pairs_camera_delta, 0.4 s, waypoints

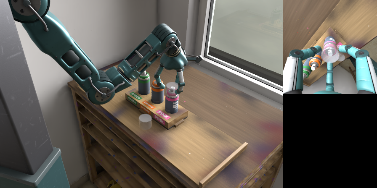R 120 -31 1063, 2 81 59, -59 49 -65, 56, tips 0 -36 152, 32 18 152, -31 18 152. Base. Camera 769, -2 -81 -59

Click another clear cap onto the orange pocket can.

position x=-20 y=-24 z=-29 rotation rx=+1.0 ry=-5.8 rz=-7.7 grip=+15 thumb thumb_x=+0 thumb_y=-7 thumb_z=+0 index index_x=+6 index_y=+3 index_z=+1 middle middle_x=-7 middle_y=+4 middle_z=+0 | base forward=+0 left=+0 turn_left=+0.0
